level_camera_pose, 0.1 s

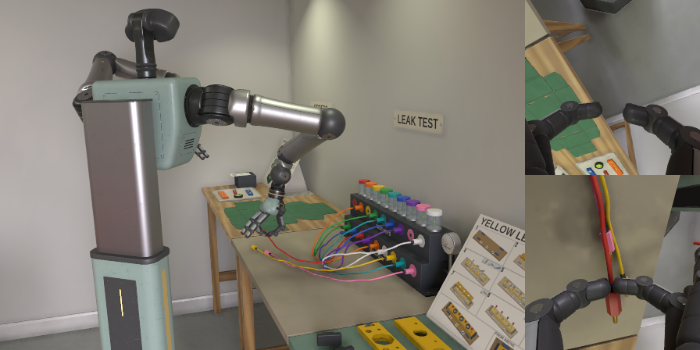R -6 568 1684, -25 96 -12, -88 -28 -39, 1, tips 0 -11 128, 23 89 140, 0 8 130, -23 87 141. L -343 309 1936, 0 100 0, -97 0 26, 20, tips 0 20 129, 23 -103 129, 0 -18 131, -23 -102 129. Base. Camera 628, -1 20 98, 100 4 0
R499642671475596488412472461001t500500500i500500500m500500500r500500500 L414577734500600500403500526020t500500500i500500500m500500500r500500500 B500500500

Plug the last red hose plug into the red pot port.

R499641671475596488412472461000t500506497i500498501m500491494r500494504 Lm500499500
